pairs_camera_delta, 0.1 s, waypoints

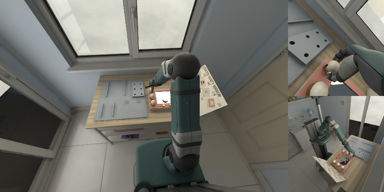R 72 -66 917, 0 62 79, -13 -78 61, 47, tips 15 16 124, 24 78 126, 7 78 125. Base. Head -5 52. Camera 1528, 0 -62 -79

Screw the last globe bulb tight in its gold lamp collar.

position x=-2 y=-2 z=+1 rotation rx=-10.4 ry=-1.2 rz=-15.8 grip=+1 thumb thumb_x=+0 thumb_y=-1 thumb_z=+0 index index_x=+0 index_y=+1 index_z=+0 middle middle_x=+0 middle_y=+0 middle_z=+0 | base forward=+0 left=+0 turn_left=+0.0 | head pan=-0.2 tilt=+0.0
